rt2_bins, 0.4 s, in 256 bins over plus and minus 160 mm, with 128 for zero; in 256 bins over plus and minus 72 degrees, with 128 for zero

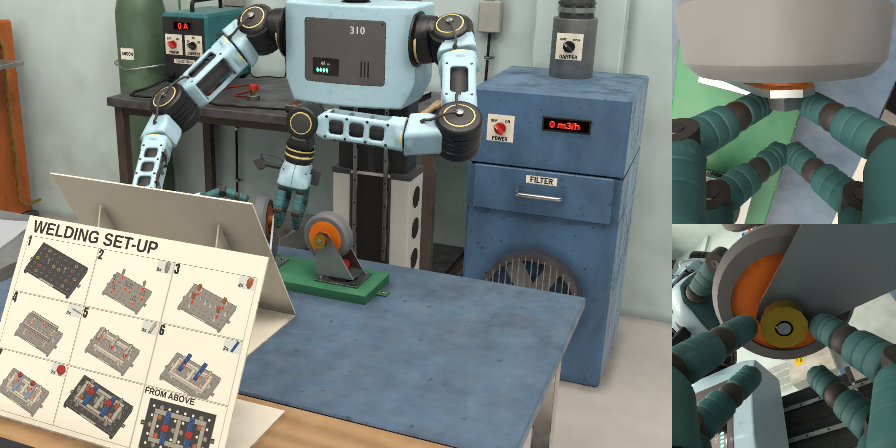R 389 -114 914, -37 93 4, -44 -14 -89, 30, tips 18 -23 131, 19 23 131, -19 23 131, -19 -23 131. L 377 -11 906, 4 -17 -99, -97 -25 0, 13, tips 19 15 131, 19 -14 130, -19 -4 130, -19 7 130. Base. Camera 1913 783 1495, -86 -38 -33, -41 91 1

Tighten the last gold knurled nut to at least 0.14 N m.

0 128 128 128 128 128 128 207 128 129 128 128 127 128 128 126 128 128 131 128 128 128 128 128 128 128 255 128 128 128 128 128 128 128 128 128 128 128 128 128 128 128
